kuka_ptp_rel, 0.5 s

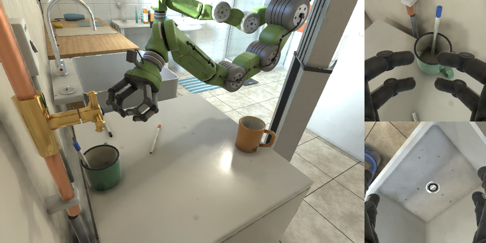R joints -26 59 35 14 127 139 63, 632 72 982, 0 0 -100, 0 100 0, 126, tips 18 -74 147, 18 74 147, -18 74 147, -18 -74 147. L joints 46 27 31 70 125 97 -97, 469 758 1008, 16 78 -61, 97 -23 -3, 24, tips 18 20 131, 18 -20 131, -18 -19 131, -18 20 131. Torso joints 625. Camera 228 1138 1291, 20 -80 -56, -96 -27 5

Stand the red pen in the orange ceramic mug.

R: PTP_REL {A1 0.00, A2 -0.08, A3 0.14, A4 -0.01, A5 -0.04, A6 0.06, A7 -0.04}
L: PTP_REL {A1 0.70, A2 7.51, A3 2.64, A4 -12.32, A5 -7.42, A6 22.78, A7 -5.44}
